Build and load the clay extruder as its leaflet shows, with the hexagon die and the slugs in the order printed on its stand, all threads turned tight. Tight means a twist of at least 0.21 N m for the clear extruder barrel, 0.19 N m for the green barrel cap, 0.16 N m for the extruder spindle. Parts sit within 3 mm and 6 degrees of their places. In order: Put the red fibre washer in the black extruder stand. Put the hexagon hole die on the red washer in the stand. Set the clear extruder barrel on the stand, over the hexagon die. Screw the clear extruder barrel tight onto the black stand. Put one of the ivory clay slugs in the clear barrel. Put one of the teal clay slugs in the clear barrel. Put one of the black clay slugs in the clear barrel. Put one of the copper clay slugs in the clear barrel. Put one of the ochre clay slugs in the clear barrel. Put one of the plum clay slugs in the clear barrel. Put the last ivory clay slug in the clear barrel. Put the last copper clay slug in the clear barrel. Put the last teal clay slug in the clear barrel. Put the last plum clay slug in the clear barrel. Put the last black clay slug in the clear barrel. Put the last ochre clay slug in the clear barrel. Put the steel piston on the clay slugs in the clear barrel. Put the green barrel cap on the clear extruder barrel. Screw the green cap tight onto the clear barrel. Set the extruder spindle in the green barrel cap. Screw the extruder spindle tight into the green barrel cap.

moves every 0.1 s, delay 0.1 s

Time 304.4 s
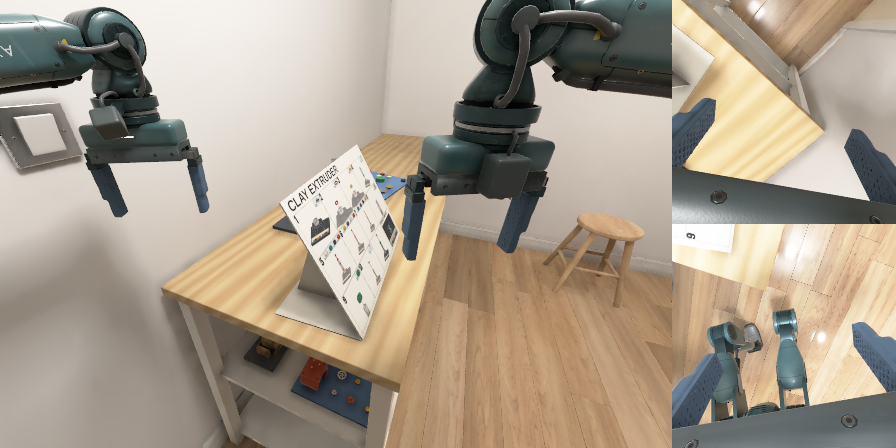C529 R537546316500600499599500515110e604504286 L432548342500600500401500486110e402505275 E493529

hold
E491504
E467513
E435527
E402540
E379550
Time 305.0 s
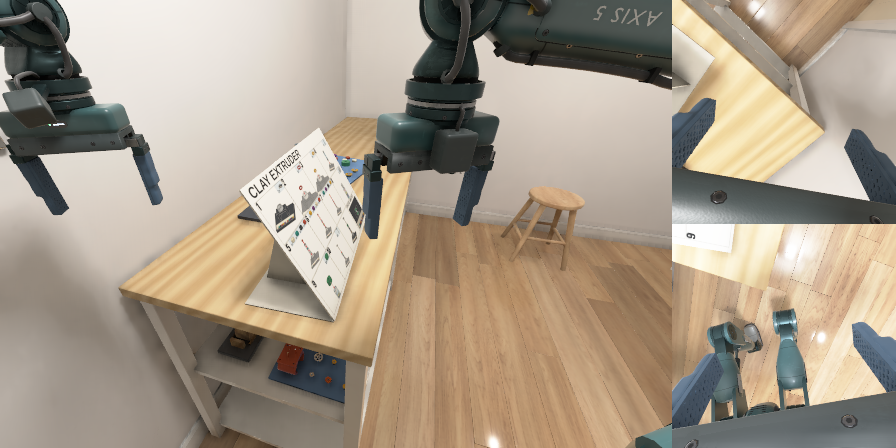C533 R521545321500600499595500531110e592502304 L413546329500600500405500469110e395503257 E483533

E367555
E370554
E388547
E418534
E453519
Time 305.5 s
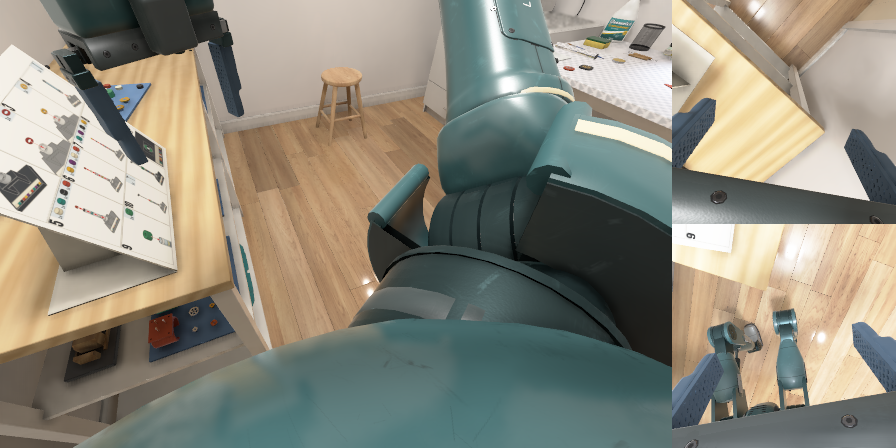C550 R453538314500600499551500586110e519496347 L367539249500600500449500414110e401496183 E442550

hold
hold
hold
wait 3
E503500
E516499
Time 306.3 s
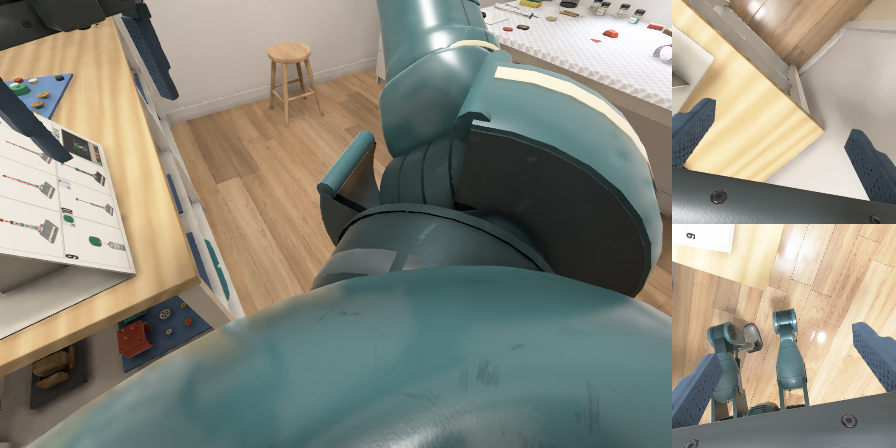C552 R447537310500600500545500589110e510495348 L366539240500600500455500411110e404496176 E438552

E538497
E566494
E594491
E619489
E640487
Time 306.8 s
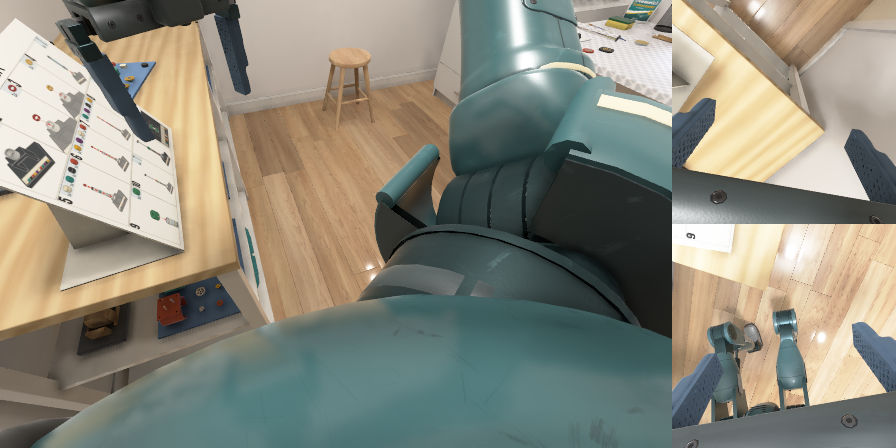C550 R469538321500600499565500576110e539495343 L373539272500600500435500424110e394496201 E452551

E655486
E664485
E665485
E661485
E649486
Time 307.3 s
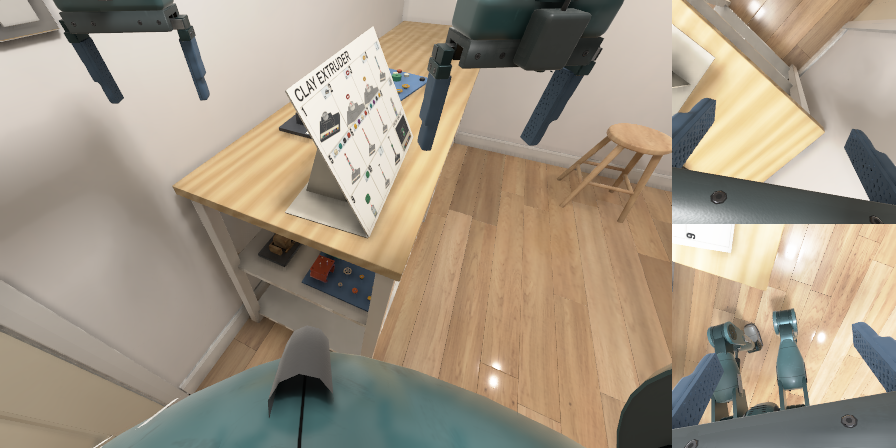C545 R555540309500600500600500493110e615497266 L459541357500600500400500507110e415498298 E505546

E632487
E610490
E583492
E553495
hold
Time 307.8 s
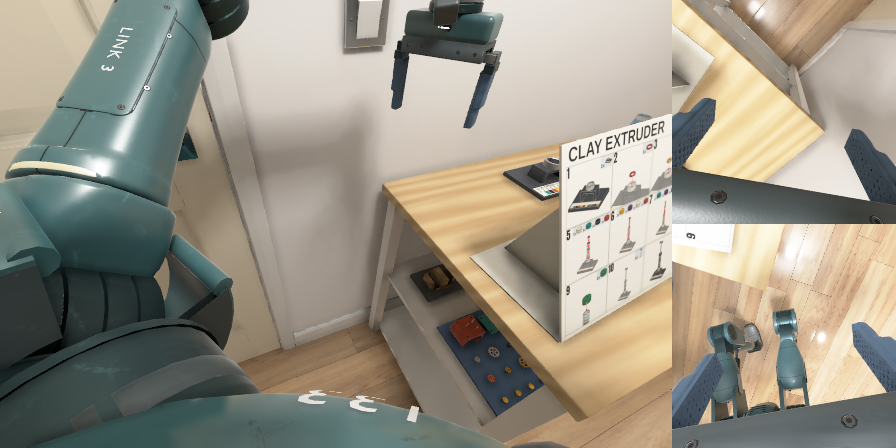C542 R594541260499600500575500434110e615499190 L546542356500600500425500566110e475500335 E543542

hold
hold
hold
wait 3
R500498500 L500498500
R500493500e500493500 L500492500e500493500
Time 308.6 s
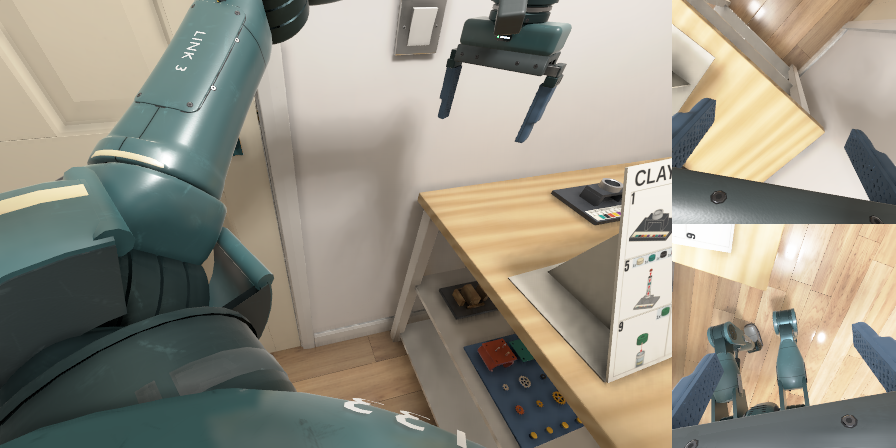C542 R595541254499600500571500430110e612499183 L553542353500600500429500570110e481500336 E546542

R500485500e500484500 L500485500e500484500
R500479500e500479500 L500480500e500479500
R500475500e499478500 L500475500e501478499
R500476500e499479501 L500475500e501479499
R500479500e500480500 L500479499e500480500
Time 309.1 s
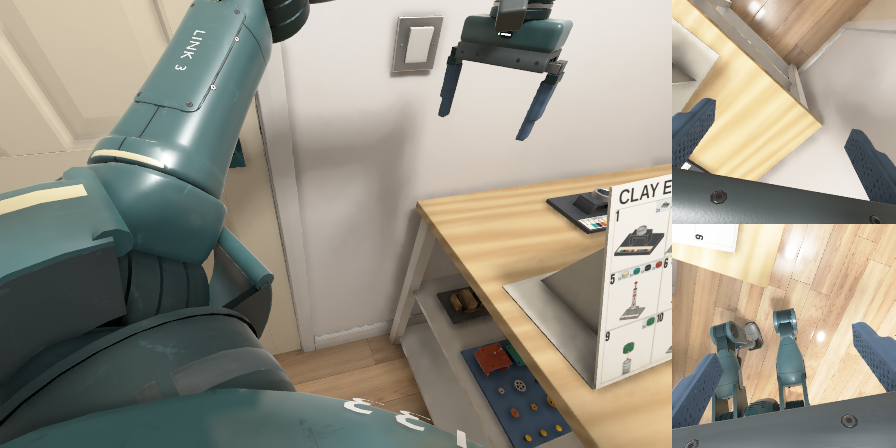C542 R595539254499600500571500430110e612497183 L553541353500600500429500570110e482498336 E546542

R500481500e500480500 L500481500e500480500
R500481500e500481500 L500482500e500481500
R500481500e500482500 L500482500e500481500
R500481500e500481500 L500481500e500481500
R500482500e500481500 L500481500e500481500
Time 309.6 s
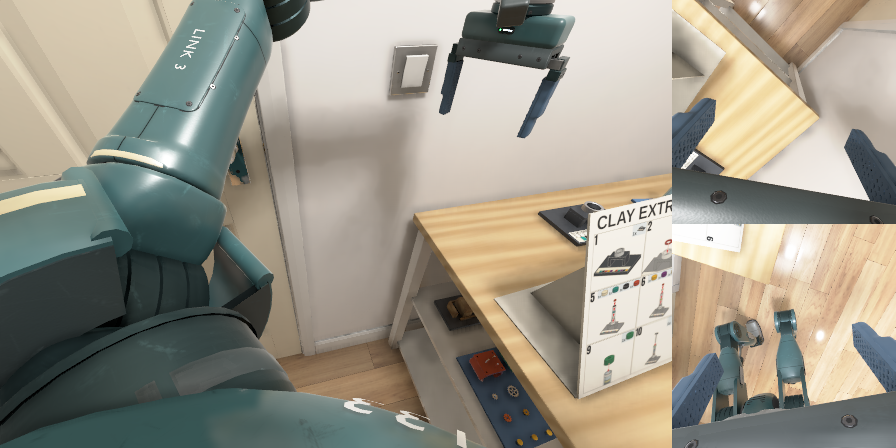C542 R595539254499600500571500430110e612497183 L553541353500600500429500570110e482498336 E546542

R500482500e500481500 L500482500e500482501
R500483500e501481500 L500483500e500481501
R500487500e501482499 L500487500e499482502
R500493500 L500493500e499489501
hold
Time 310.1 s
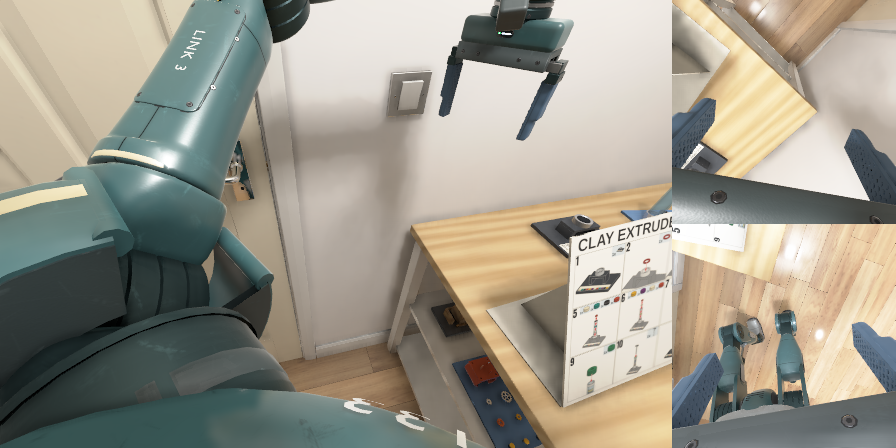C542 R595541254499600500571500430110e612499183 L553542353500600500429500570110e481500336 E546542

hold
hold
hold
hold
B500499500
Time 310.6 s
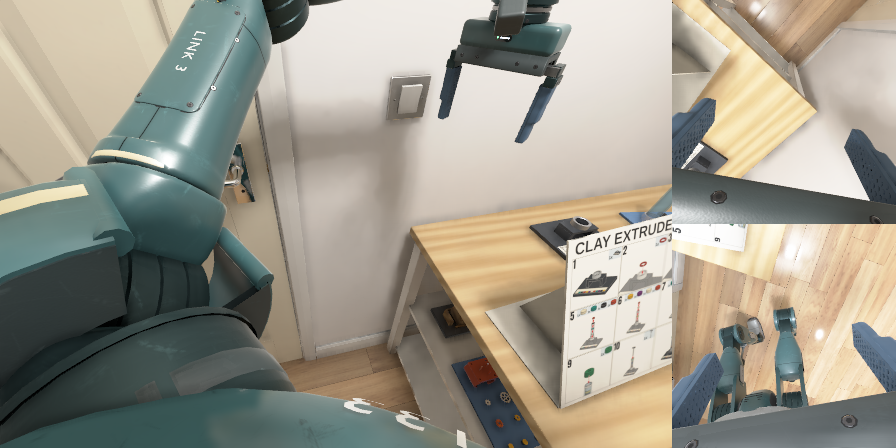C542 R595541254499600500571500430110e612499183 L553543353500600500429500570110e481500336 E546542

B500496501
B501493503
B501490504
B501486504
L500500500 B501483505
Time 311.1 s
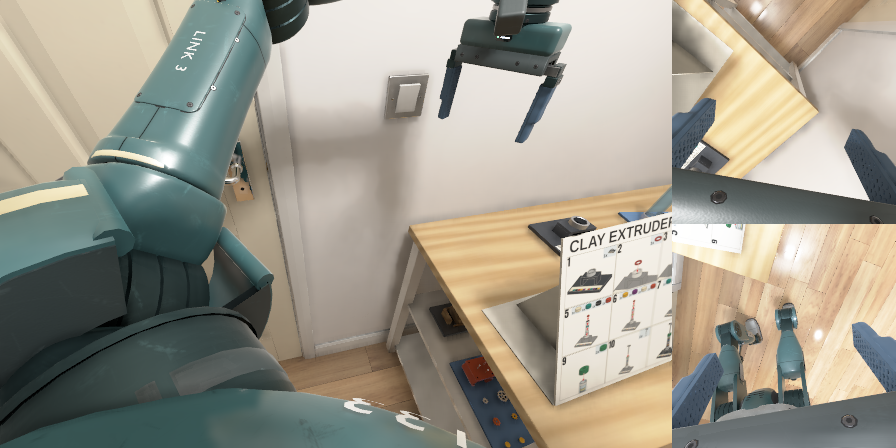C542 R595541254500600500571500430110e612499182 L553543353500600500429500570110e481500336 E546542

B502480507
B502477508
B503475509
B503473509
B503470510
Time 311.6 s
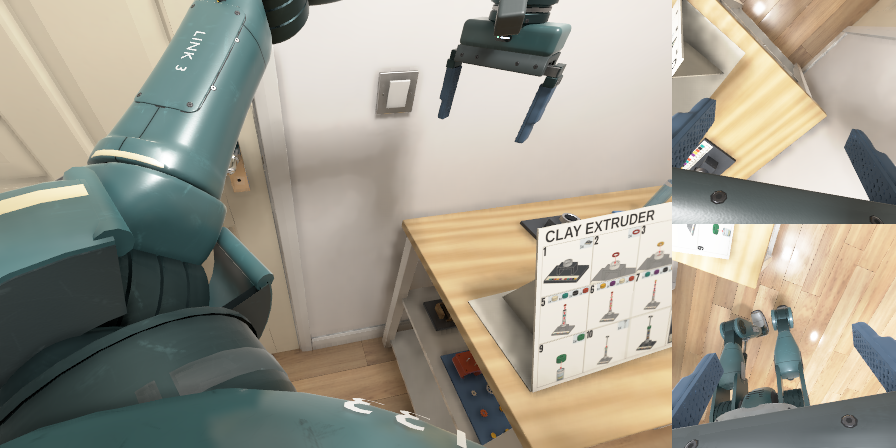C542 R595541254499600500571500430110e612499183 L553543353500600500429500570110e481500336 E546542

B503468511
B503467511
B503465511
B503464512
B504463513
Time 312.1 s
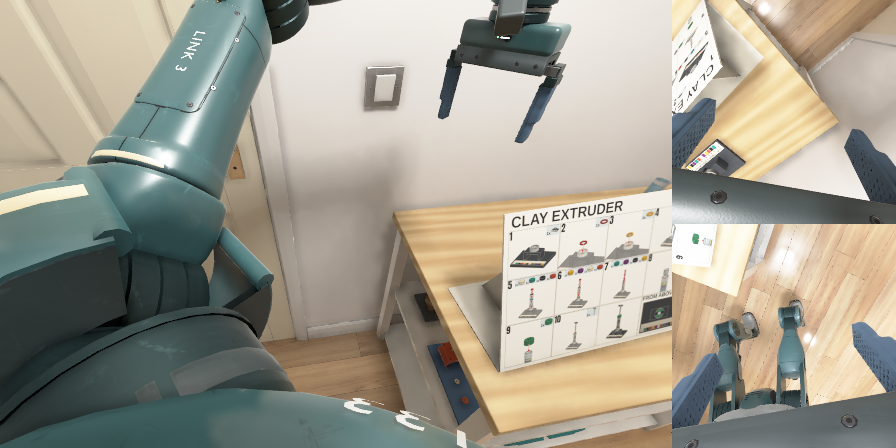C542 R595541254499600500571500430110e612499183 L553543353500600500429500570110e481500336 E546542

B504462513
B504462513
B504462513
B503462513
B503463512
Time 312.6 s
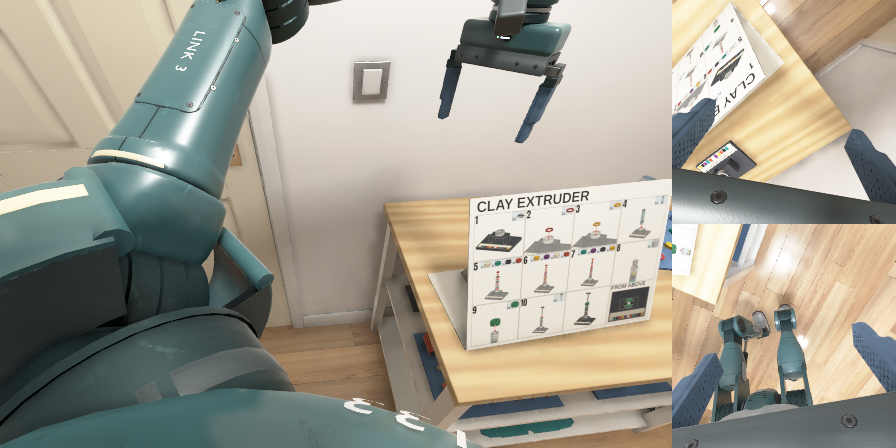C542 R595541254499600500571500430110e612499183 L553543353500600500429500570110e481500336 E546542

B504464512
B504465512
B503466512
B503468511
B503470510
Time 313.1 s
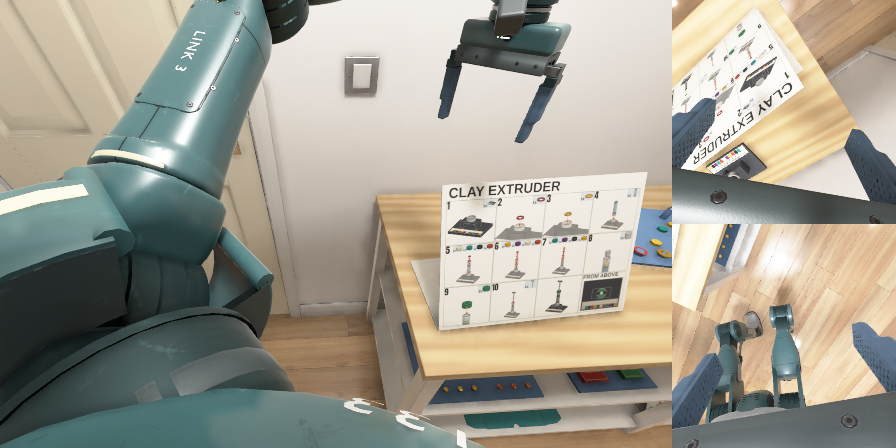C542 R595541254499600500571500430110e612499183 L553542353500600500429500570110e481500337 E546542

B502472509
B502474509
B502477508
B502480507
B502483506
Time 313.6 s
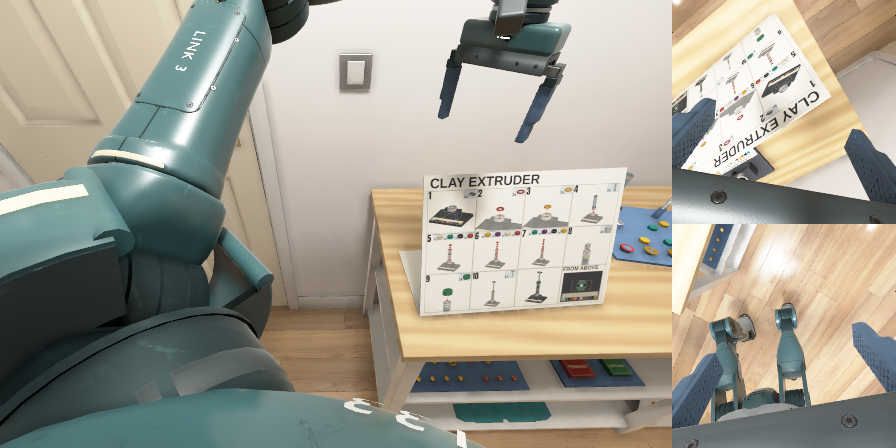C542 R595541254499600500571500430110e611499183 L553542353500600500429500570110e481500337 E546542

B502486505
B501489503
B500492502
B500495502
hold
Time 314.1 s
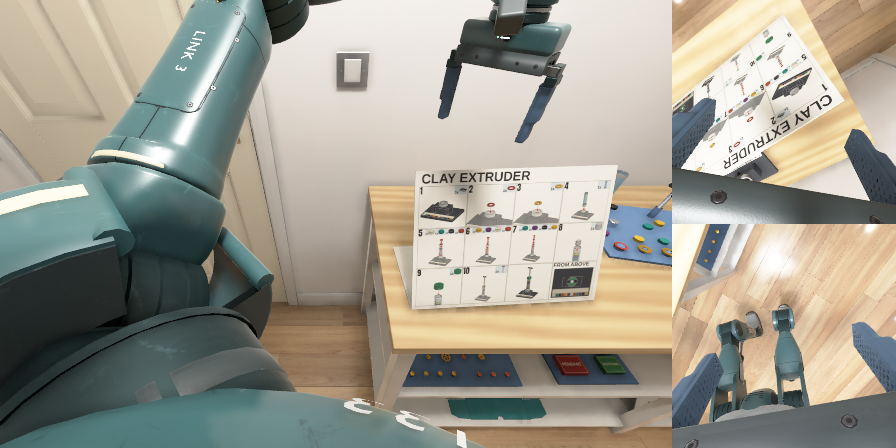C542 R595541254499600500571500430110e612499183 L553542353500600500429500570110e481500337 E546542

B502498500
B504496500
B507494500
B510491500
B513489500
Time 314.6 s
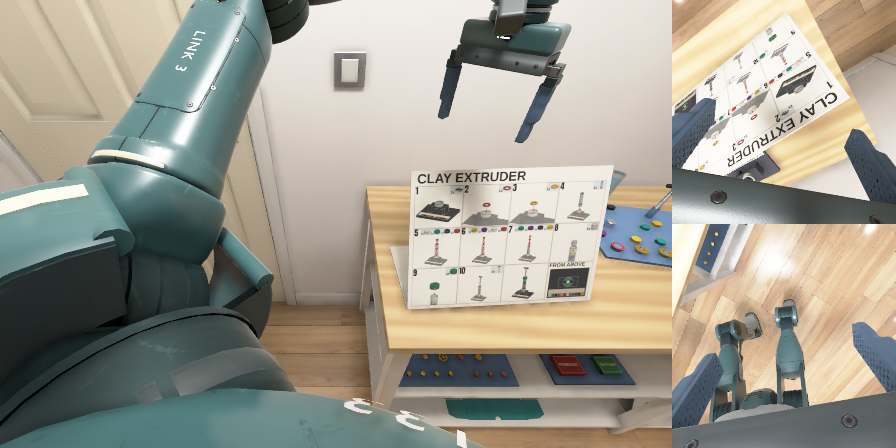C542 R595541254500600500571500430110e612499183 L553542353500600500429500570110e482500336 E546542

B515487500
B517484500
B519482500
B522480500
B524478500
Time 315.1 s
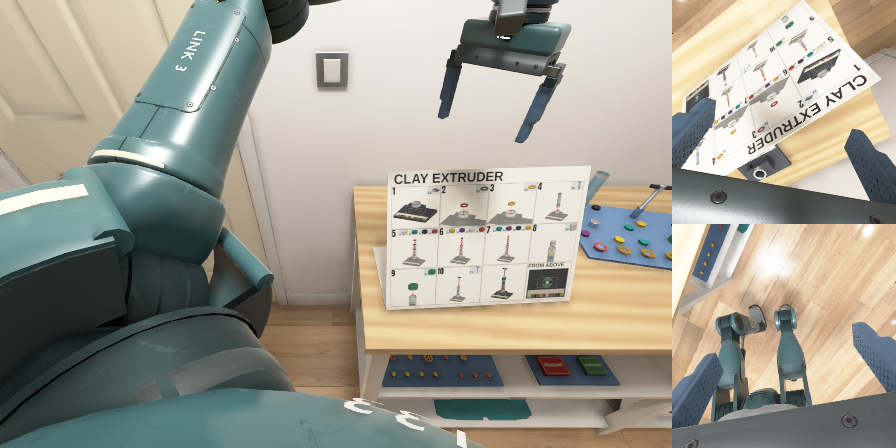C542 R595541254500600500571500430110e611499183 L553542353500600500429500570110e480500336 E546542

B526476500
B528475500
B531473500
B532471500
B534469500
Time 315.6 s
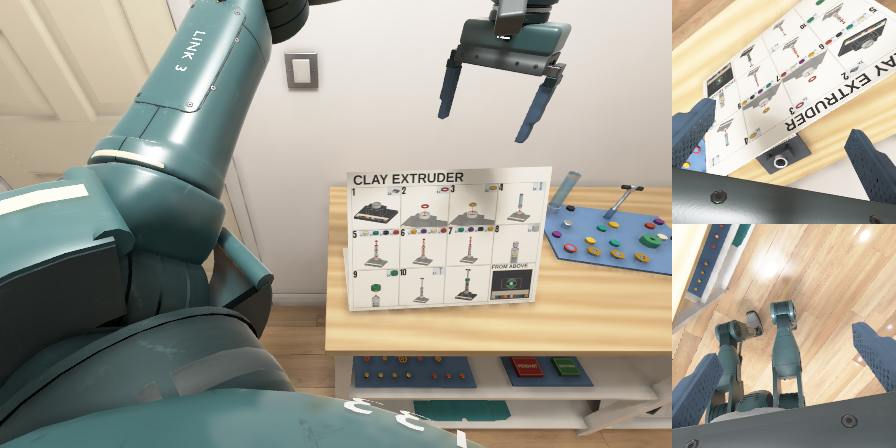C542 R595541254500600500571500430110e610499182 L553542353500600500429500570110e479500336 E546542

B536468500
B537467500
B538466500
B539465500
B540463500
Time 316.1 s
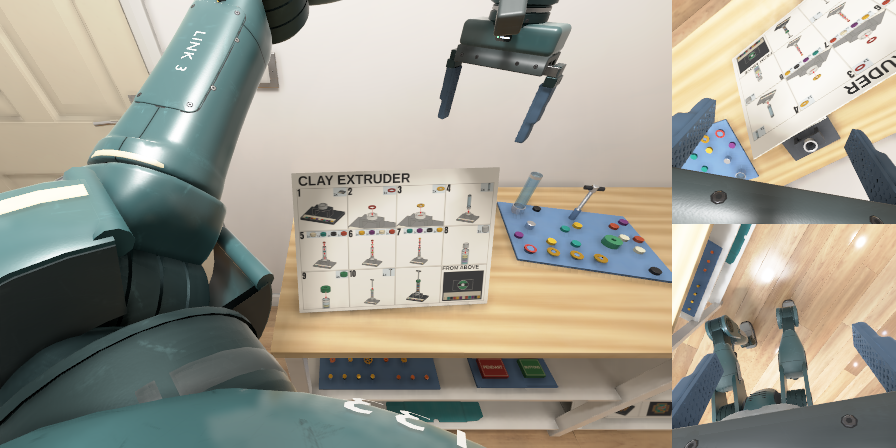C542 R595541254499600500571500430110e609499182 L553542353500600500429500570110e478500336 E546542

B541462500
B543462500
B543462500
B543461501
B543461501
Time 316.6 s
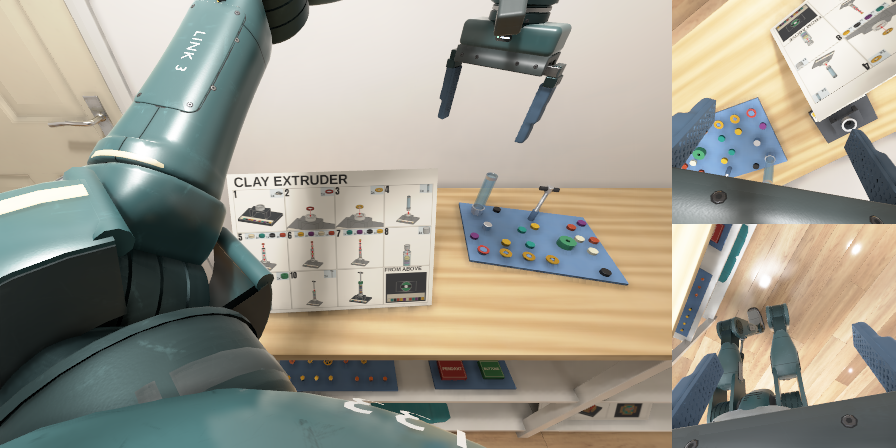C542 R595541254499600500571500430110e609499182 L553543353500600500429500570110e478500336 E546542

B544461500
B544461500
B543461500
B542461500
B542462500
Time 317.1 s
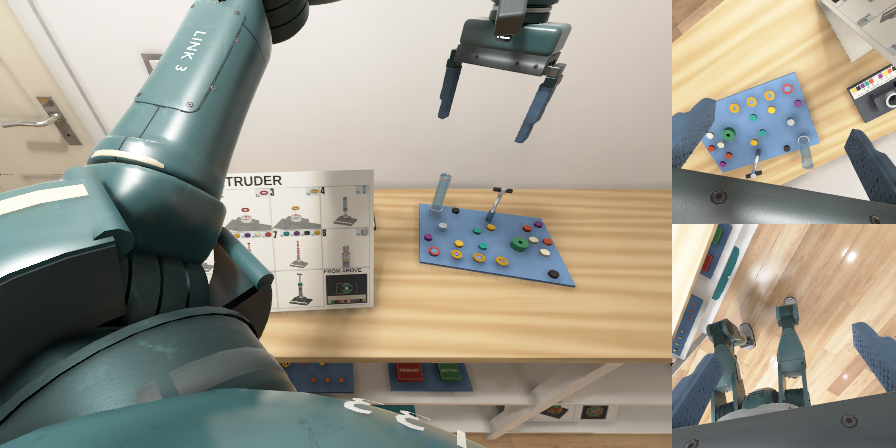C542 R595541254499600500571500430110e609499182 L553543353500600500429500570110e478500336 E546542

B542463500
B541463500
B540464500
B538465500
B537466500
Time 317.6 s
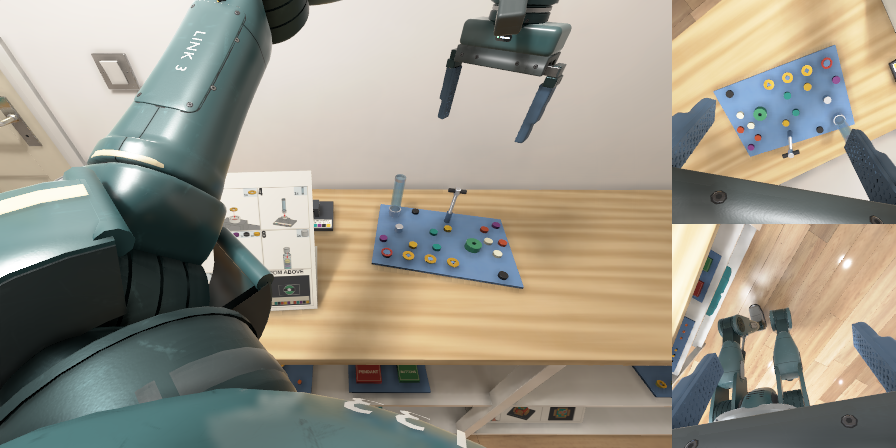C542 R595541254499600500571500430110e609499183 L553542353500600500429500570110e478500336 E546542

B536468500
B534470500
B532471500
B531472500
B529474500
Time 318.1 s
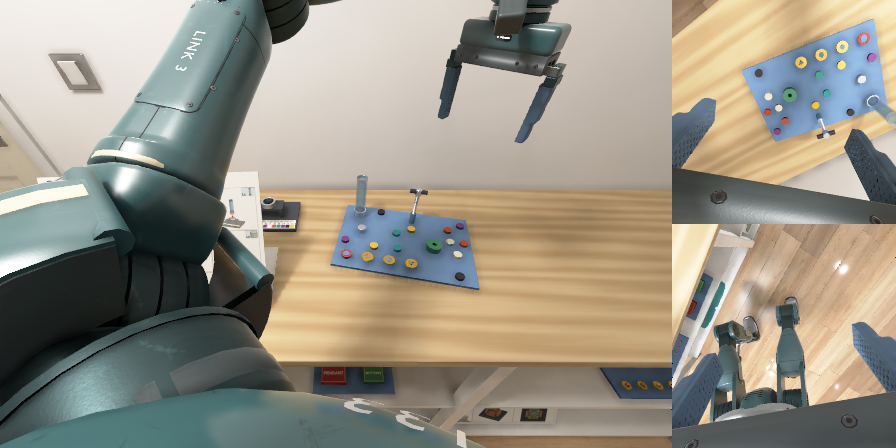C542 R595541254499600500571500430110e610499182 L553543353500600500429500570110e479500336 E546542

B527476500
B525478500
B522480500
B520482500
B518484500
